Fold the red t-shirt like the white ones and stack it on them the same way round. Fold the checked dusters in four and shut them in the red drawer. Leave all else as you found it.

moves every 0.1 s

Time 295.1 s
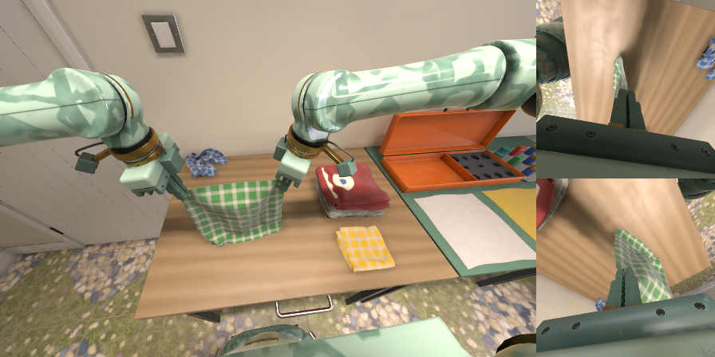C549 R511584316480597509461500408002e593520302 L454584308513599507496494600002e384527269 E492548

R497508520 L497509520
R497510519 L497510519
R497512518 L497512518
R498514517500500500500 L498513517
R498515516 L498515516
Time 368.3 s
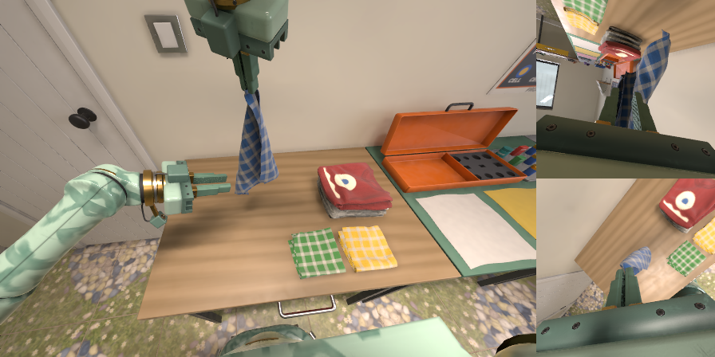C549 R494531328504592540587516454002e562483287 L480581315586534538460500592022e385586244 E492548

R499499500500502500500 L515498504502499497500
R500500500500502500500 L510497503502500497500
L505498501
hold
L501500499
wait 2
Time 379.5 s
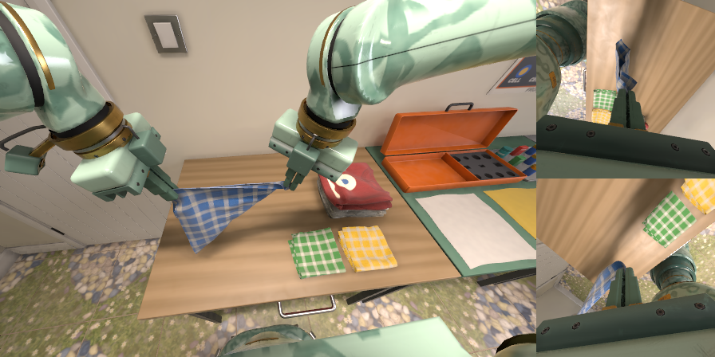C549 R512566302480597512585523453002e594502294 L460566294521597509488493599002e382535269 E492548

L500501500502501485500e485528482
L500500500502500485500
L499500500502500485500
L500500500502501485500
L500500499502501484500
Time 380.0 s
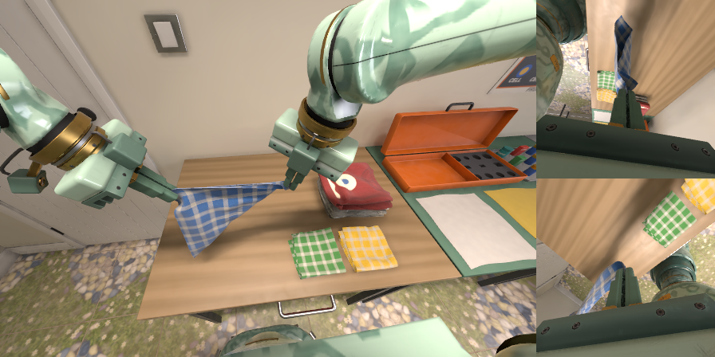C549 R512566302480597512585523453002e594502294 L460566294546588512487493599002e375547259 E492548

L499499500502500484500
L499499500502500485500
L499499499502501485500
L499499500503501484500
L499499500502500484500
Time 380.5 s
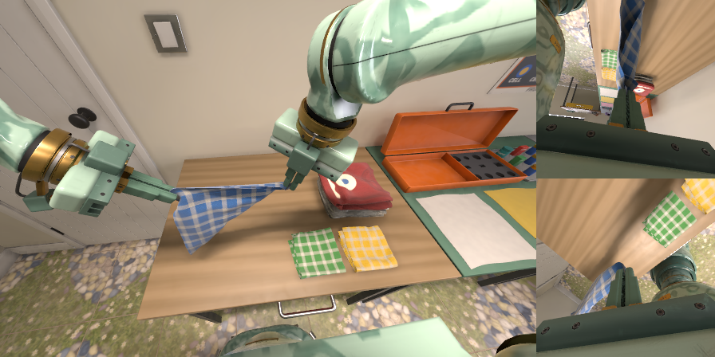C549 R512566302480597512585523453003e594502294 L460566294568572513486494599002e370556246 E492548

L498499500502500485500
L498498500502500485500
L498498500502500487500
L498498500502500491500
L498499500501500495500
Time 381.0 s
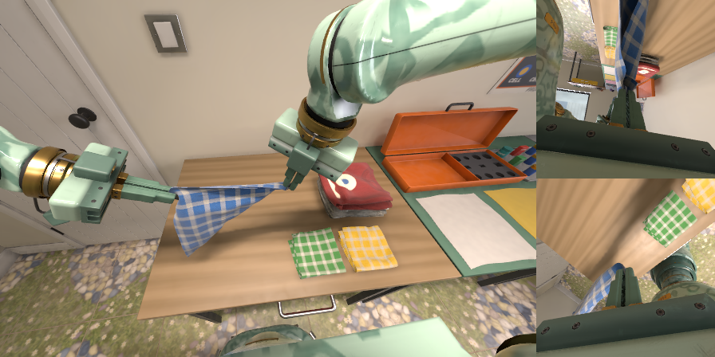C549 R512566302480597512585523453003e594502294 L460566294583554515485495599002e368560236 E492548

hold
hold
hold
L498499500501500500509
hold
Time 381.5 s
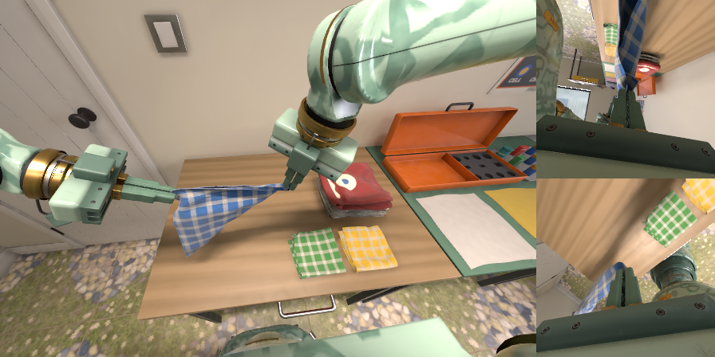C549 R512566302480597512585523453002e594502294 L460566294584553515486495599002e368560235 E492548

hold
hold
L499499499
hold
L499499499
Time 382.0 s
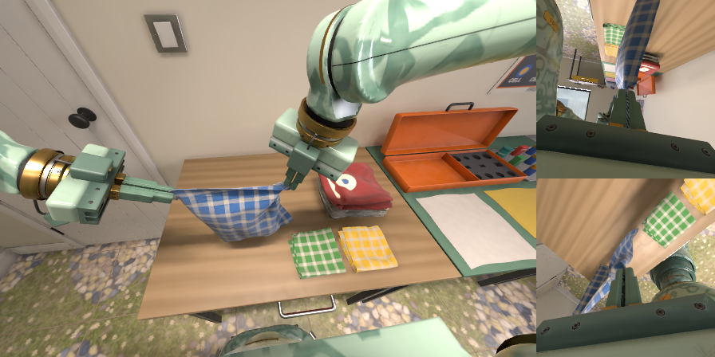C549 R512566302481597512585523453002e594502294 L460566294584553515485495599002e368560235 E492548

L499499500
L498498500
hold
hold
hold
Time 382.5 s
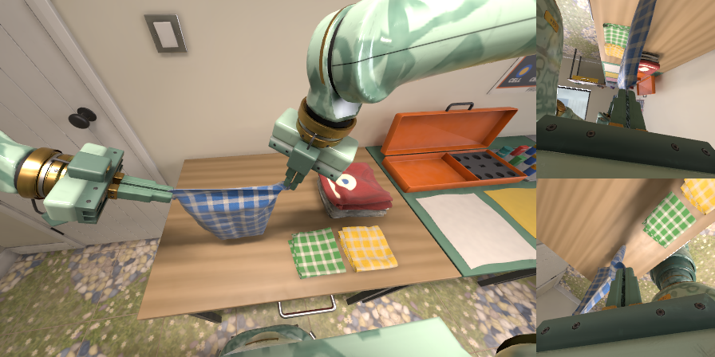C549 R512566302481597512585523453002e594502294 L459565294584553515485495599002e368560235 E492548

hold
hold
hold
hold
hold
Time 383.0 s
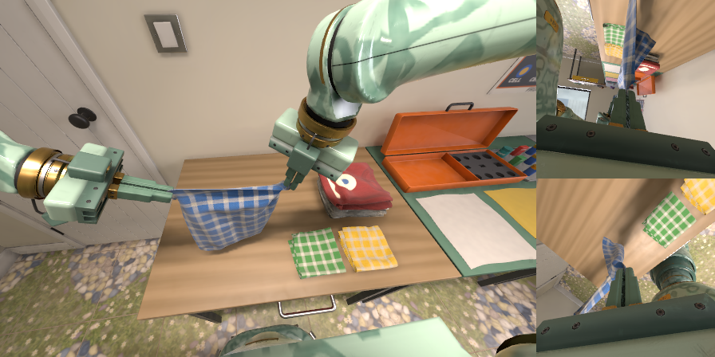C549 R512566302481597512585523453002e594502294 L459565294584553515485495599002e368560235 E492548

hold
hold
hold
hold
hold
